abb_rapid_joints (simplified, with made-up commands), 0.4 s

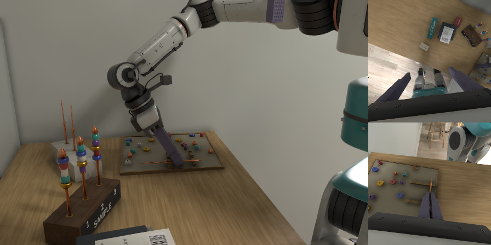R joints 55 91 -85 92 -74 86 29, 215 -495 25, -42 28 -86, 55 84 0, 4. L joints 130 2 -92 77 -50 98 -103, 369 -51 403, 0 0 -100, 0 -100 0, 128. Torso joints 382. Base. Camera 770 158 416, -63 -71 -32, -75 66 0
T_ROB_R: MoveAbsJ [54.5,90.9,-84.6,91.9,-73.9,85.7,29.4], v10, fine, tool0;
T_ROB_R: g_MoveTo 3.7;
T_ROB_L: MoveAbsJ [130.3,2.2,-92.1,76.9,-50.5,98.1,-103.0], v10, fine, tool0;
T_ROB_L: g_MoveTo 128.0;
Set_torso [382.1];
Set_base [0.0,0.0,0.0];

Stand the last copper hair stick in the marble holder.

T_ROB_R: MoveAbsJ [56.0,94.4,-82.4,96.2,-74.4,87.1,30.9], v60, fine, tool0;
T_ROB_R: g_MoveTo 0.0;
T_ROB_L: MoveAbsJ [130.3,2.3,-92.1,77.0,-50.5,98.1,-103.0], v10, fine, tool0;
